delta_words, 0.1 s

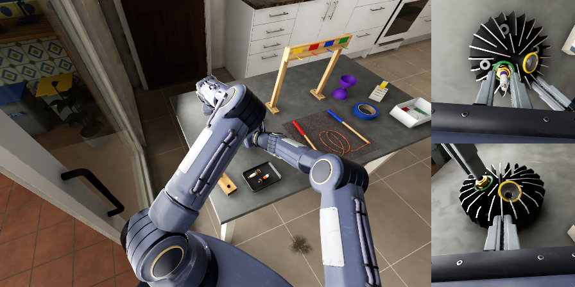R 104 700 626, -56 47 68, 77 0 63, 3. L 24 653 660, 24 95 20, 96 -20 -19, 21. Camera 1531, 0 78 62, 100 1 0

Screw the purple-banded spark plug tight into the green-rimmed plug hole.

R right 0 tipaway 0 close 2 L right 2 tipnear 5 ccw 18 tipright 3 close 21
